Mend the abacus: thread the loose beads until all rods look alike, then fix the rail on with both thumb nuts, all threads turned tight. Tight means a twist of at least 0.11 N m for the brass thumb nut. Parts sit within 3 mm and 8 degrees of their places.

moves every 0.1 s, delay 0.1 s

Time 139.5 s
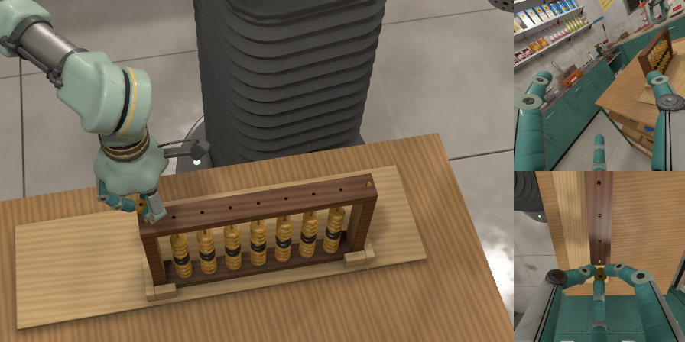C558 R466735376500600500465500406014t500486646i513509646m487507646e418679428 L633723440451507413413504549142t500582647i571459647m429459647e635774525

R499509502
R500513502
R500514501
R500512501
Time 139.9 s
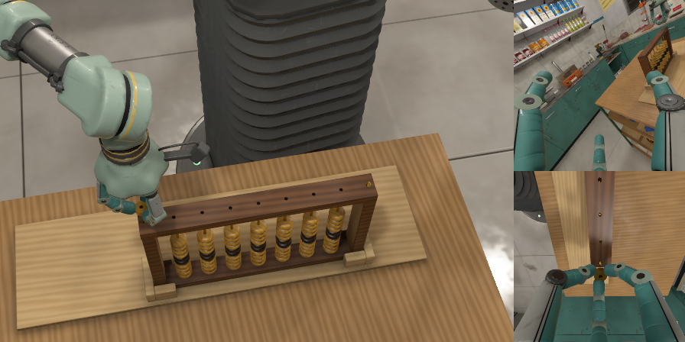C558 R466738376500600500465500406014t500486646i513509646m487507646e418680428 L633723440451507413413504549142t500582647i571459647m429459647e635774525

R499509501
R499505501
hold
hold
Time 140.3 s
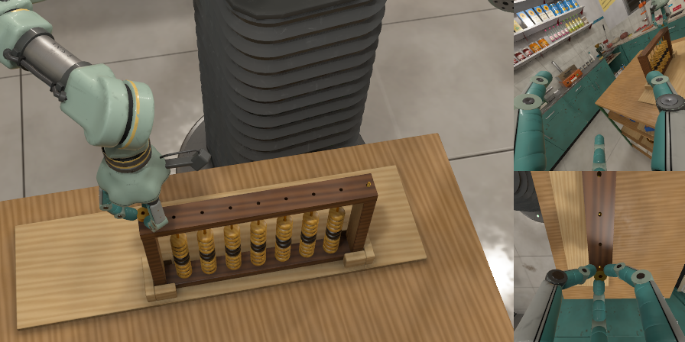C558 R466741376500600500465500406014t500486646i513509646m487507646e418682427 L633723440451507413413504549142t500582647i571459647m429459647e635774525

R500500502i489493494m512496494
hold
hold
hold
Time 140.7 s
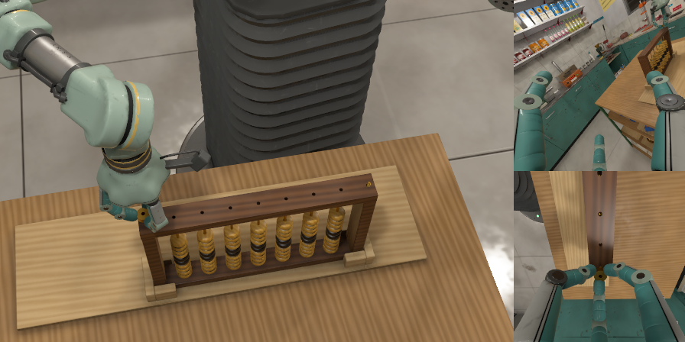C558 R466742376500600500465500406014t500486646i514508646m487508646e417682427 L633723440451507413413504549142t500582647i571459647m429459647e635774525

R500500501
R500502500
R500503500
R500503501
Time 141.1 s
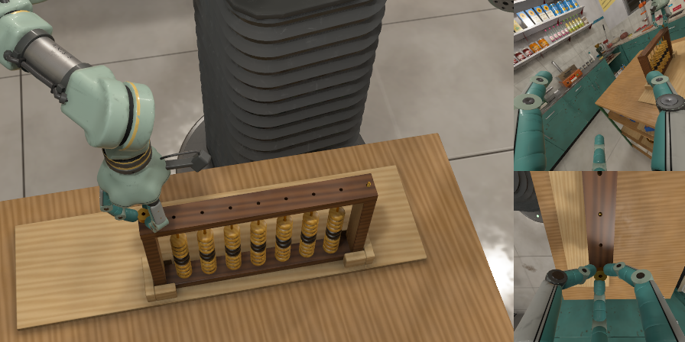C558 R466742376500600500465500406014t500486646i514508646m487508646e417683427 L633723440451507413413504549142t500582647i571459647m429459647e635774525

R500502501
R500502501
hold
hold
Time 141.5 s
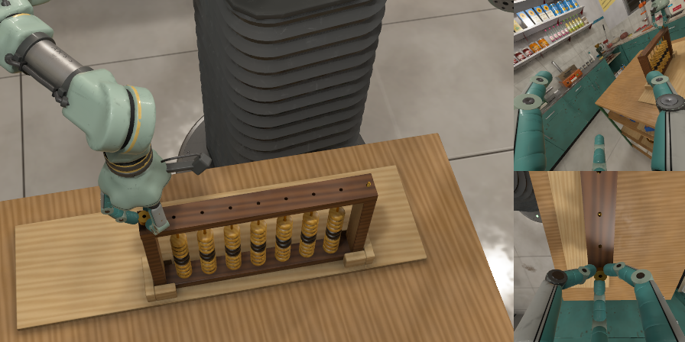C558 R466744376500600500465500406014t500486646i514508646m487508646e418683427 L633723440451507413413504549142t500582647i571459647m429459647e635774525

hold
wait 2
R500499501500511500500i488495494m511494494
R500499502500524500500
R500499502500542500500
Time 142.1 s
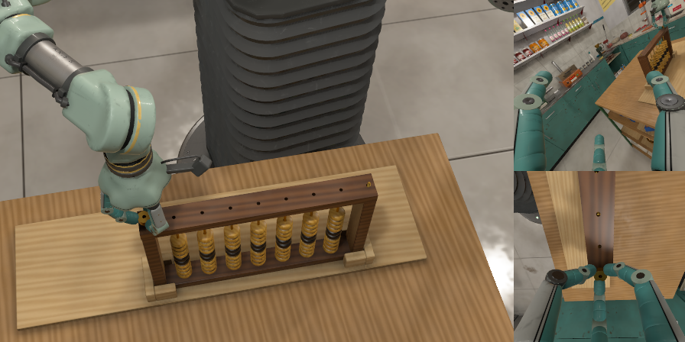C558 R466744376500600500460500408014t500486646i514508646m487508646e418683427 L633723440451507413413504549142t500582647i571459647m429459647e635774525

R500499501499554500500
R500499501500562500500
R500499501500565500500
R500499501500567500500
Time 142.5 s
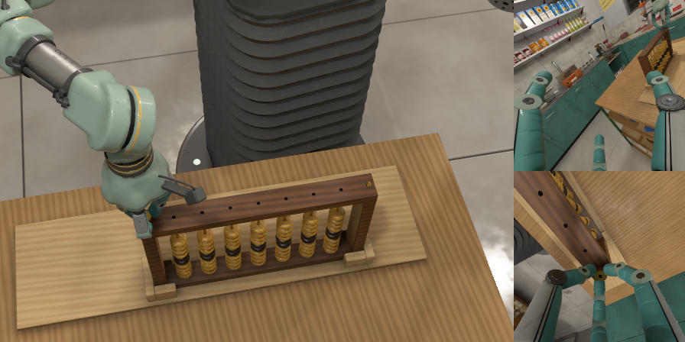C558 R466744376500600500415500448014t500486646i514508646m487508646e417685427 L633723440451507413413504549142t500582647i571459647m429459647e635774525

R500499501500567500500
R500499501500567500500
R500499501500566500500e501505498
R500499501500566500500
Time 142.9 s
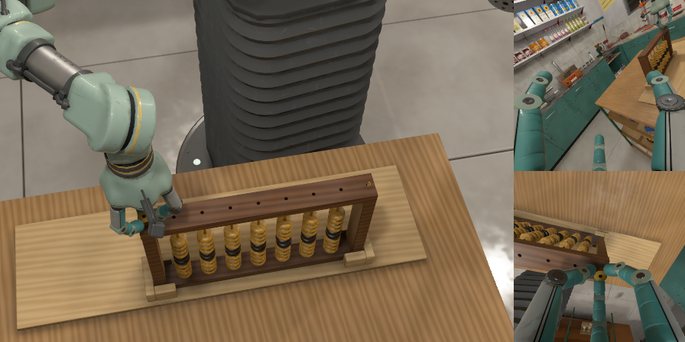C558 R466744375500600500402500522014t500486646i514508646m487508646e417687426 L633723440451507413413504549142t500582647i571459647m429459647e635774525

R500499501500566500500
R500499501500567500500
R500499501500567500500
R500499501500567500500
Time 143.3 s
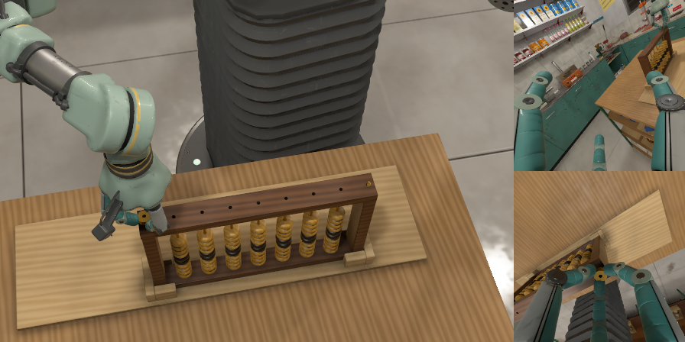C558 R466744375500600500445500583014t500486646i514508646m487508646e417689426 L633723440451507413413504549142t500582647i571459647m429459647e635774525

R500499501500566500500
R500499501500566500500
R500499501500566500500
R500499501500567500500i487497494m510494495
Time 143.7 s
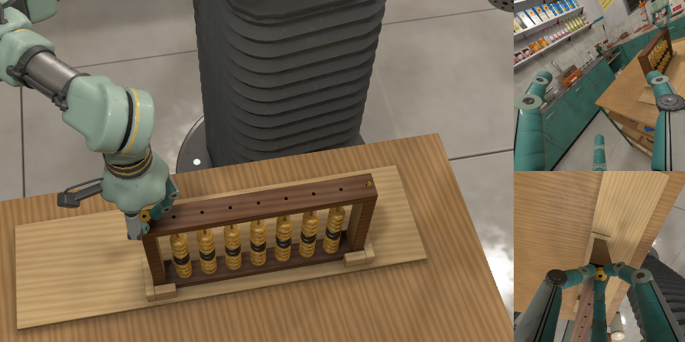C558 R466744375500600500518500598014t500486646i514507646m487507645e417692425 L633723440451507413413504549142t500582647i571459647m429459647e635774525

R500499501500567500500
R500498502500567500500
R500499502500566500500
R500499502500566500500e503504497
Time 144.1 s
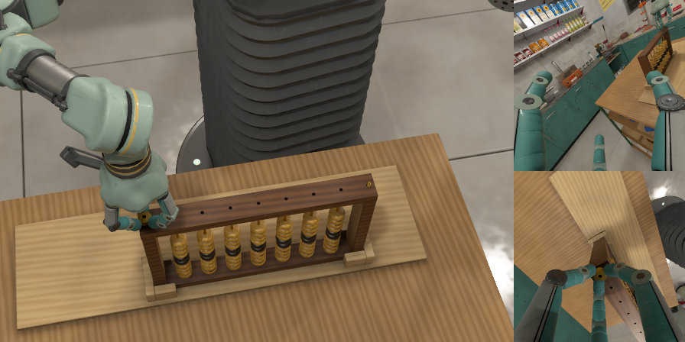C558 R466744375500600500581500558014t500486646i513508646m487507646e417695425 L633723440451507413413504549142t500582647i571459647m429459647e635774525

R500499501500566500500
R501498501500567500500i489495494
R501498501500565500500
R500499501500557500500
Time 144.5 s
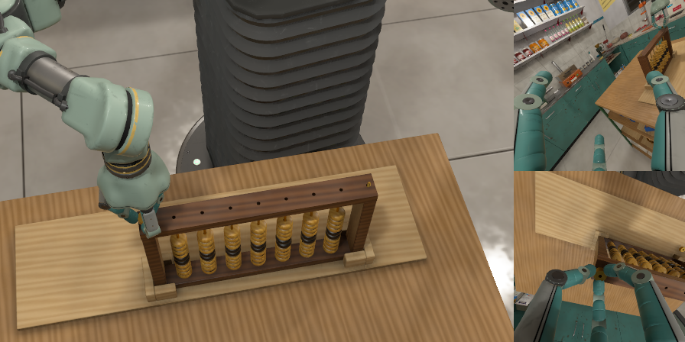C558 R466744375500600500599500486014t500486646i513508645m486507646e417696425 L633723440451507413413504549142t500582647i571459647m429459647e635774525

R500499502500546499500
R500499502500529500500
R500498502
hold
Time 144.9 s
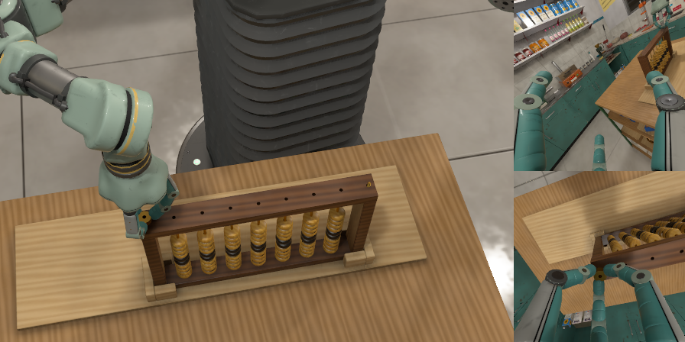C558 R466744375500600500580500440014t500486646i513508645m486507646e417699424 L633723440451507413413504549142t500582647i571459647m429459647e635774525

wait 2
Rt500504498i495497497m506498497
Rt500499500i499500500m501500500
Rt500498500i501501500m499501500
R500499501t500498500i502502500m497501500
Rt500497500i503502500m497502500
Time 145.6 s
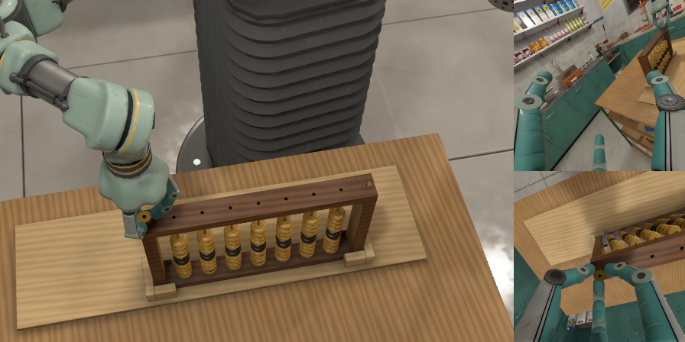C558 R466744375500600500579500439017t500484646i515509646m485508646e417699424 L633723440451507413413504549142t500582647i571459647m429459647e635774525

Rt500497500m497502500
Rt500497500i501501500
Rt500497500i501500500
R500498501500494500500i501500500m499501500
R500498501500482500500
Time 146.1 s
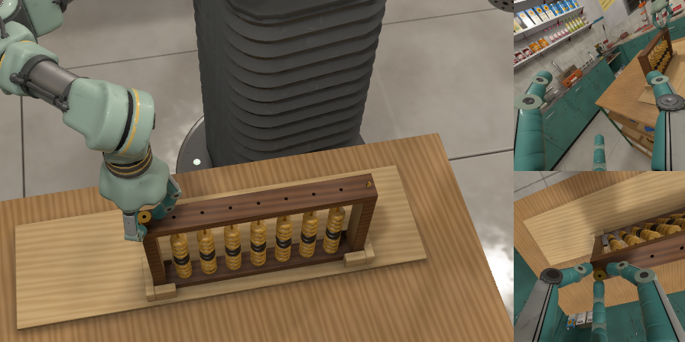C558 R466744375500600500579500439024t500480646i517510646m482509646e417699424 L633723440451507413413504549142t500582647i571459647m429459647e635774525

R500497501500465500500m499501500
R500497501500449499500i501501500
R500497502500439499500i501501501
R499498502499434500500
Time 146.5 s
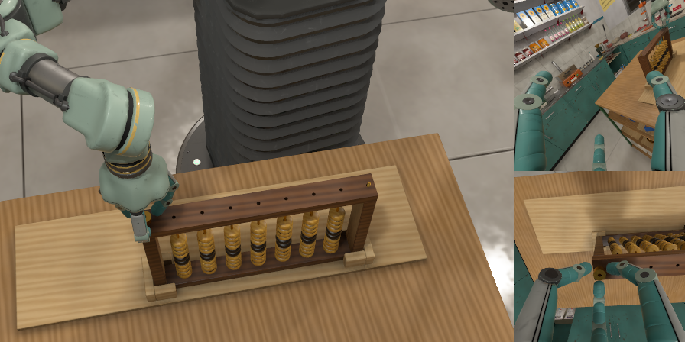C558 R466744375500600500595500468027t500478646i518510646m481510646e417697424 L633723440451507413413504549142t500582647i571459647m429459647e635774525

R499498502499431500500
R500499501499430500500
R500498501500430500500
R500499501500431500500
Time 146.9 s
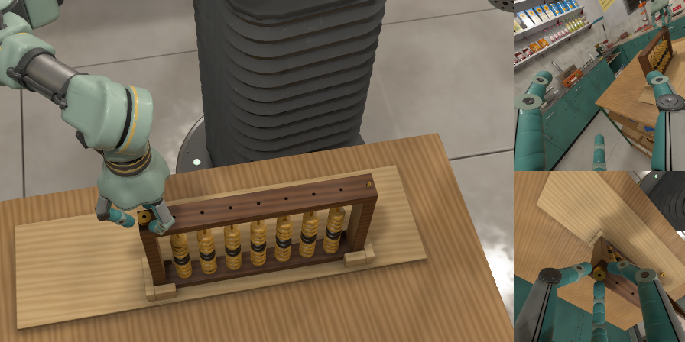C558 R466743375500600500590500543028t500478646i519511647m481510646e416694425 L633723440451507413413504549142t500582647i571459647m429459647e635774525

R500498501500431500500
R500499501500431500500
R500498501500431500500
R500498501499430500500
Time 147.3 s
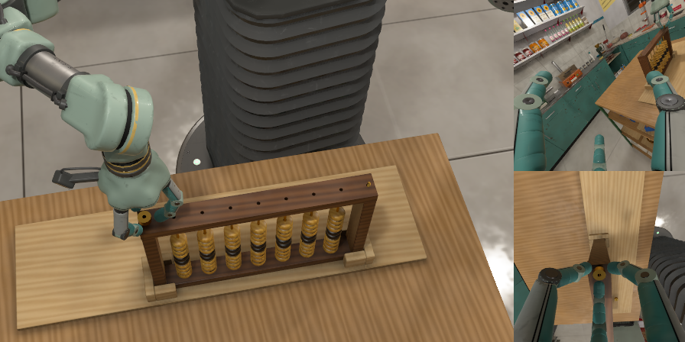C558 R466743375500600500532500595028t500478646i519511647m481510646e417692425 L633723440451507413413504549142t500582647i571459647m429459647e635774525

R500498502499430500500
R500499502499430500500
R500499502500431500500
R500499501500431500500
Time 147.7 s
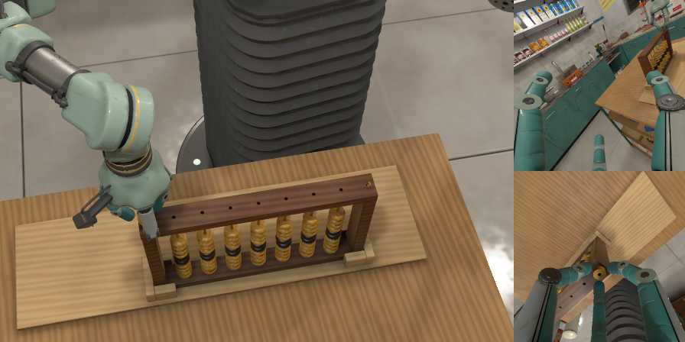C558 R466743375500600500454500589028t500478646i519511647m481510646e417689426 L633723440451507413413504549142t500582647i571459647m429459647e635774525

R500498501500431500500
R500499501500430500500
R500498501500430500500
R499499501500431500500
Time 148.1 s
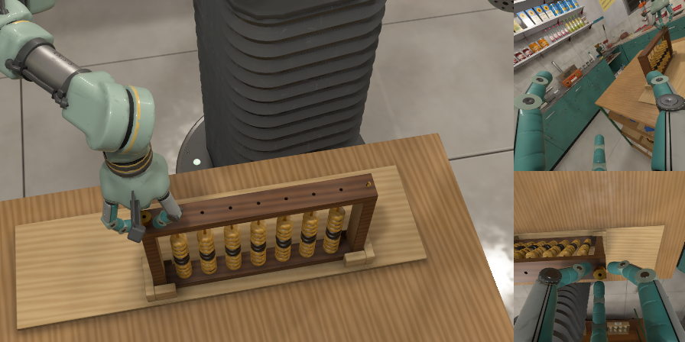C558 R466743375500600500404500529028t500478646i519511647m481510646e417687426 L633723440451507413413504549142t500582647i571459647m429459647e635774525

R500498501500431500500
R500499501499431500500
R500499501500430500500
R500500502500430500500
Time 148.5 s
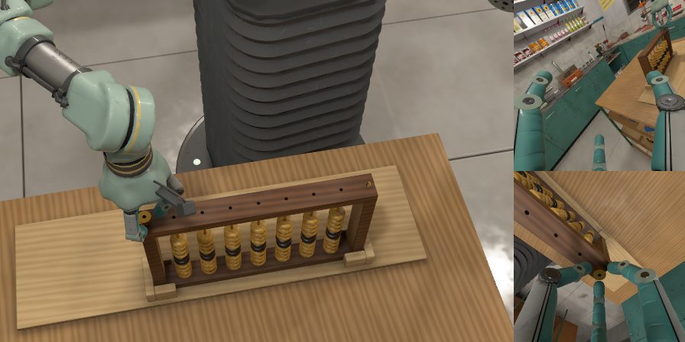C558 R466743375500600500412500452028t500478646i519511647m481510646e417685427 L633723440451507413413504549142t500582647i571459647m429459647e635774525

R500499501500436500500
R500500502500446500500
R500500501500461500500
R499499501500478500500
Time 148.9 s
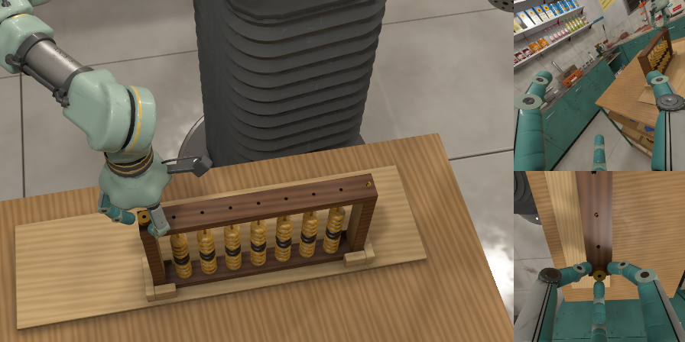C558 R466744375500600500469500405028t500478646i519511647m481510646e418683427 L633723440451507413413504549142t500582647i571459647m429459647e635774525

R499499501
hold
hold
hold
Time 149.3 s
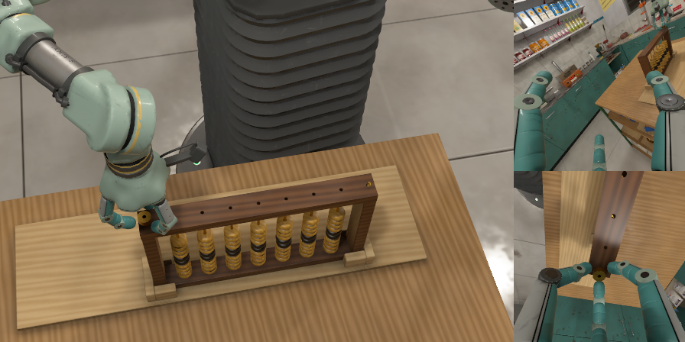C558 R466744375500600500487500401028t500478646i519511647m481510646e418683427 L633723440451507413413504549142t500582647i571459647m429459647e635774525

R500499501500499500500
Rt500503501i496497500m503499501
Rt500504501i495497500
Rt500505500i495497500m504498500
Rt500502499i497498499
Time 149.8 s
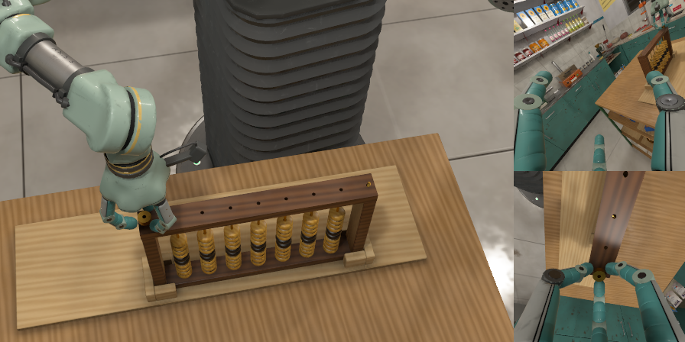C558 R466744375500600500488500401021t500481647i516509647m483510647e418683427 L633723440451507413413504549142t500582647i571459647m429459647e635774525

Rt500506498i493496497m507496497
Rt500502499i498499499m502499499
Rt500504498i494497497m505497497
Rt500506498i492495496m508496496
R499498502500502500500i491495496m508495496
R499498502500512500500t500506497m508495496
R499498501500525500500t500506497
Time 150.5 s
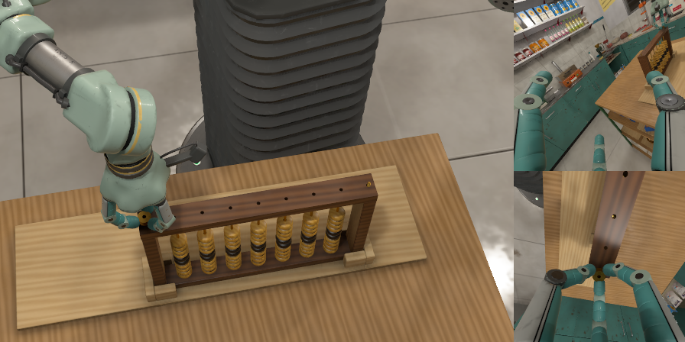C558 R466744375500600500488500401015t500485646i513507646m486508646e418683427 L633723440451507413413504549142t500582647i571459647m429459647e635774525

R499498501500543500500t500505497
R499498501500556500500t500505498e501501499
R500498501500565500500
R500498502500568500500t500507497i489495494m508494496
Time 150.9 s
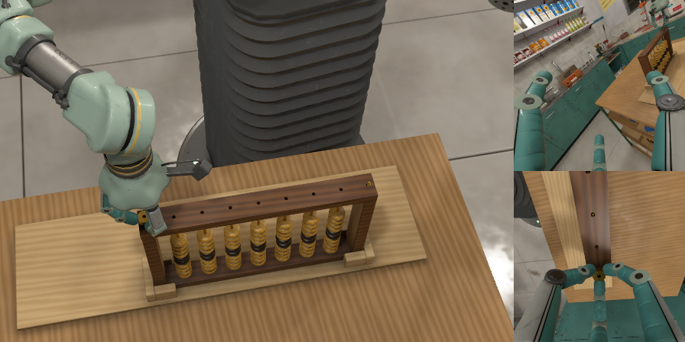C558 R466744375500600500450500413015t500485646i513507646m486508646e418684427 L633723440451507413413504549142t500582647i571459647m429459647e635774525

R500499502500569500500t500508496i488495494m509494495
R500498502500569500500
R500498501500570500500t500507497i489495495
R500498501500570500500
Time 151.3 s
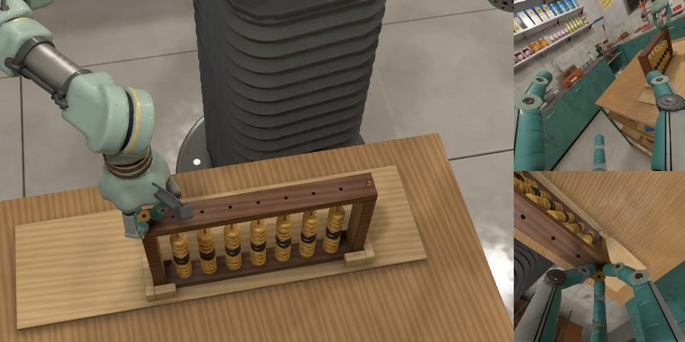C558 R466744375500600500403500474014t500485646i513507646m486508646e417685427 L633723440451507413413504549142t500582647i571459647m429459647e635774525

R500498501500570500500
R500498502500569500500
R501498502500569500500
R501498502500569500500t500506497i490496494m508494496
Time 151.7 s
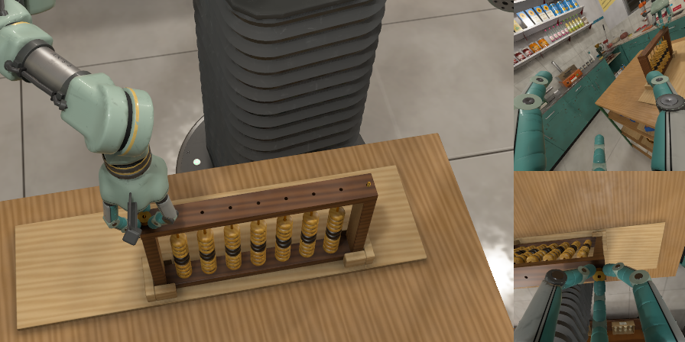C558 R466744375501600500414500552014t500485646i513507647m486508646e417688426 L633723439451507413413504549142t500582647i571459647m429459647e635774525

R501498502500570500500
R501498501500570500500i490496495m507494497
R501498501500570500500i489495495m507494496
R501498501500569500500t500507497i488495494m508494495
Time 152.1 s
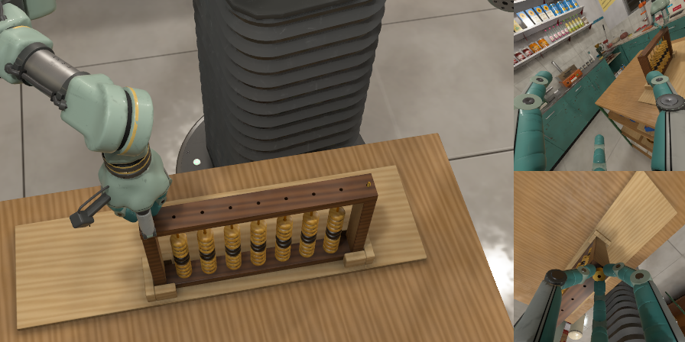C558 R466744375501600500478500597014t500485646i513508646m487508646e416690426 L633723439451507413413504549142t500582647i571459647m429459647e635774525

R501498501500569500500
R501498501500569500500i489495494
R501498501500569500500m507494496
R501498501500569500500
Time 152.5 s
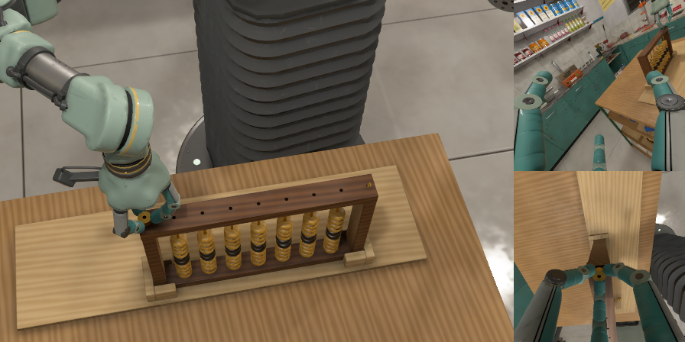C558 R466744375500600500562500578014t500485646i513507646m487508646e416694425 L633723440451507413413504549142t500582647i571459647m429459647e635774525

R501498501500570500500
R501498501500568500500
R500498501500560500500
R500498502500548500500e502504498
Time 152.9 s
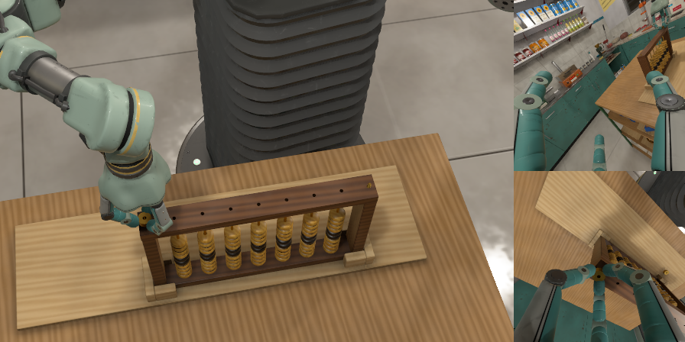C558 R466744375500600500598500520014t500485646i513507646m486508646e417696425 L633723440451507413413504549142t500582647i571459647m429459647e635774525

R500498502500530500500
R500498501500515500500
hold
hold
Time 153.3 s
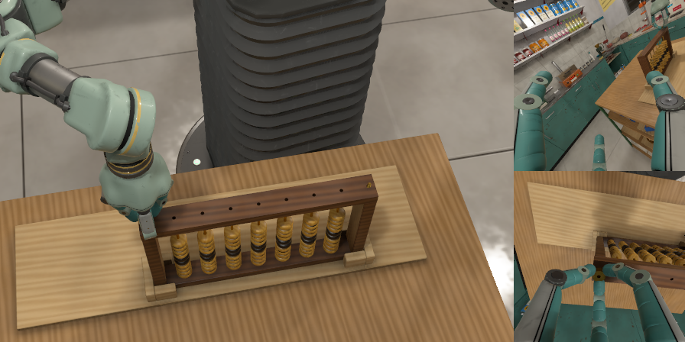C558 R466744375500600500597500477014t500485646i513507646m486508646e417697424 L633723440451507413413504549142t500582647i571459647m429459647e635774525

hold
Rt500505498i492497497m506496497
Rt500502499i497499499m502499499
Rt500499500i501500500m499500500
Rt500498500i502501500m498501500
Rt500497500i503502500m497501500
Rt500496500i503502500m497502500
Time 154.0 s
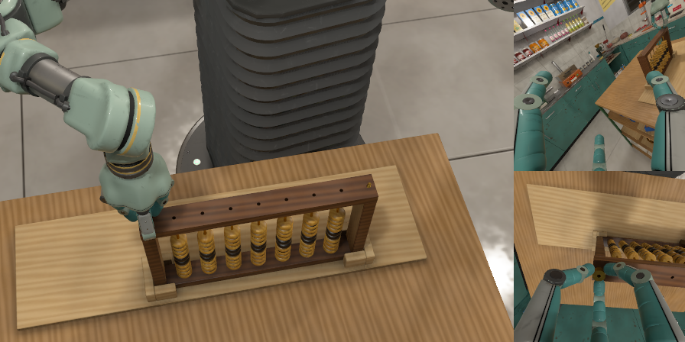C558 R466744375500600500597500476019t500483646i515508647m484509646e417697424 L633723440451507413413504549142t500582647i571459647m429459647e635774525

Rm498501500
Rt500498500i502501500m499501500
R500499502500498500500t500499500i502501500m499501500
R500499502500488500500t500499500
R500498502500475500500i501501500
